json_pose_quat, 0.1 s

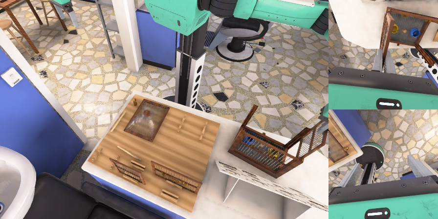R 475 -347 469, 0 0 -100, 0 -100 0, 110. L 220 805 329, -7 0 -100, 10 -99 -1, 5. Base. Camera 840 585 930, -44 -39 -81, -65 76 -2
{"right": {"position": [0.475, -0.347, 0.469], "rotation": [0.000, 1.000, 0.000, -0.001], "gripper": 0.110}, "left": {"position": [0.220, 0.805, 0.329], "rotation": [0.001, -0.998, -0.052, 0.035], "gripper": 0.005}, "base": [0.000, 0.000, 0.000]}

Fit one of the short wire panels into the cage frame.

{"right": {"position": [0.475, -0.347, 0.468]}, "left": {"position": [0.220, 0.806, 0.292], "rotation": [-0.001, -0.998, -0.052, 0.034], "gripper": 0.000}}
